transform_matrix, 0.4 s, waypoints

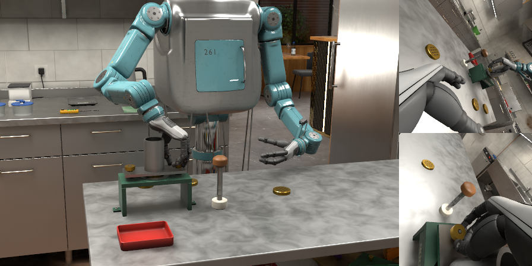R 493 -317 135, 0 0 -100, 72 69 0, 14, tips 15 31 123, 19 72 126, 4 48 122. L 326 69 97, -37 -92 13, -87 39 31, 96, tips 15 12 123, 21 -106 124, 4 -106 125. Base. Camera 1802 -787 556, -90 37 -23, 38 92 1
right matrix: -0.692 0.721 0.004 0.493 0.721 0.692 -0.001 -0.317 -0.004 0.003 -1.000 0.135; gripper: 0.014; thumb: 0.015 0.031 0.123; index: 0.019 0.072 0.126; middle: 0.004 0.048 0.122
left matrix: 0.335 -0.866 -0.371 0.326 -0.005 0.392 -0.920 0.069 0.942 0.310 0.128 0.097; gripper: 0.096; thumb: 0.015 0.012 0.123; index: 0.021 -0.106 0.124; middle: 0.004 -0.106 0.125
base: 0.000 0.000 0.000

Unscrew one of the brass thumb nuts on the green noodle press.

right matrix: -0.556 0.831 -0.007 0.491 0.831 0.556 -0.002 -0.314 0.002 -0.007 -1.000 0.135; gripper: 0.047; thumb: 0.014 0.011 0.124; index: 0.020 0.085 0.125; middle: 0.003 0.080 0.124
left matrix: 0.335 -0.866 -0.372 0.326 -0.004 0.393 -0.920 0.070 0.942 0.310 0.128 0.097
